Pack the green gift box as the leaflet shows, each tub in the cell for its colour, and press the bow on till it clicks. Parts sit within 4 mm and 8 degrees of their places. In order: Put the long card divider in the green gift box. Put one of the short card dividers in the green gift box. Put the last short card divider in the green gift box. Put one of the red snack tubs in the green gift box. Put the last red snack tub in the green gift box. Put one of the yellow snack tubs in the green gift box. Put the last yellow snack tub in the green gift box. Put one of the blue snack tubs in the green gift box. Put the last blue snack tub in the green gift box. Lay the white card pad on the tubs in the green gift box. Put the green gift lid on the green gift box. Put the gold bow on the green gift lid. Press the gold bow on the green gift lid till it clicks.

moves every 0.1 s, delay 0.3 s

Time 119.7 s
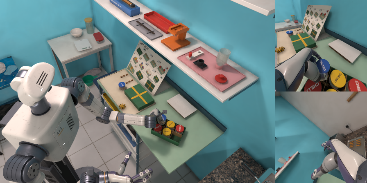C548 R500711336568497574573492432096t515488623i521606624m504606625r487607622l472604602e399778298 L542796453558580516527499404035t515487625i515420625m506455562r490457556l478458551e443776444

L500506500t500496500i500503500
Lt500501500i500499500
Lt500503500i500497500
Lt500505500i500496500
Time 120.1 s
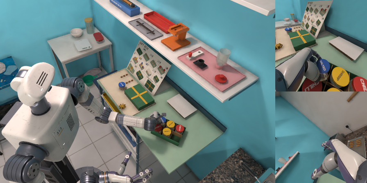C548 R500711336568497574573492432096t515488623i521606624m504606625r487607622l472604602e399778298 L542803453559580516527499404035t515487625i515420625m506455562r490457556l478458551e442777444

Lt500505500i500495500m500501505r500502504l500502504
Li500497500m500502507r500501504l500501503
Lt500501500i500499500m500501508r500502507l501502505
Lm500500506r500501504l501501503
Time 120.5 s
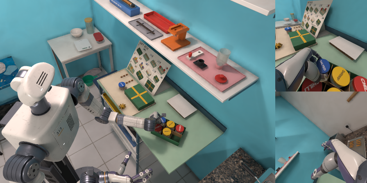C548 R500711336568497574573492432096t515488623i521606624m504606625r487607622l472604602e399778298 L542803453559580516527499404041t515491625i515415625m506455563r490457556l478458551e442777444

Lm500500504r500500503
Lm500500503r500500502l500500502
Lr500500502
Lr500500502l500500502
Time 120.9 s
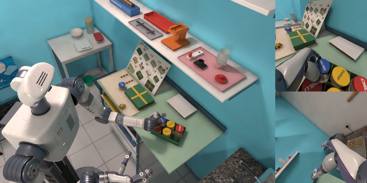C548 R500711336568497574573492432096t515488623i521606624m504606625r487607622l472604602e399778298 L542803453559580516527499404043t515493625i515413625m506457572r490459563l478461556e442777444

L500498500t500501500i500499500r500500502
L498487503l501500501
L494477507l501500501
L483477519500499501500
L472483531500497501500e480502523
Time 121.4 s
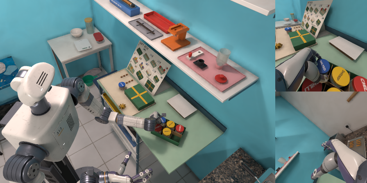C548 R500711336568497574573492432096t515488623i521606624m504606625r487607622l472604602e399778298 L542802453559580516527499404044t515493625i515413625m506457574r490459566l478461559e442777444

L466491539500497501500
L465497541500497501500
L466500539500497501500
L466501539500497501500e467499525
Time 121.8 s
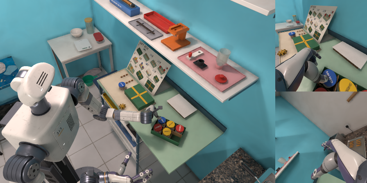C548 R500711336568497574573492432096t515488623i521606624m504606625r487607622l472604602e399778298 L533793463558580517529499404044t515494625i515413625m506457574r490459566l479461559e437778450

L466501539500497501500
L465501540500497501500
L465502540500497501500
L465502540500497501500e465492519
